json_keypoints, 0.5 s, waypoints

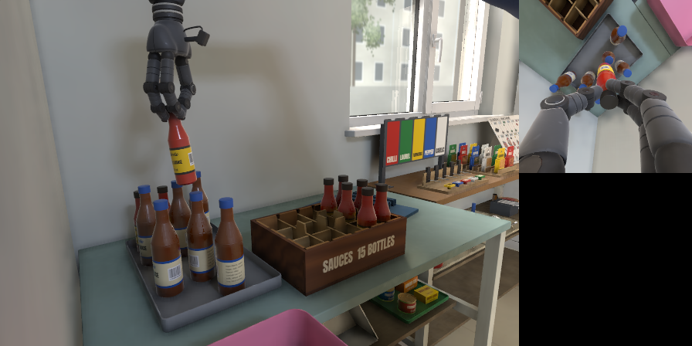R 806 192 387, 1 0 -100, -43 91 0, 9, tips 0 -16 175, 15 9 175, -15 23 178. Base. Camera 206 560 387, 68 -70 -21, -72 -69 -4
{"arm": {"points": [804.7, 192.2, 507.3, 812.2, 179.3, 387.3, 799.8, 205.7, 387.3], "thumb": [0.0, -15.8, 174.8], "index": [15.2, 9.3, 174.6], "middle": [-15.2, 22.6, 177.9]}, "base": [0.0, 0.0, 0.000]}

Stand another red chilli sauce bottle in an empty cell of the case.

{"arm": {"points": [669.4, 43.7, 482.4, 673.4, 36.3, 362.2, 664.2, 54.1, 362.5], "thumb": [0.0, 5.7, 164.6], "index": [15.2, 3.8, 173.2], "middle": [-15.2, -4.7, 166.8]}}
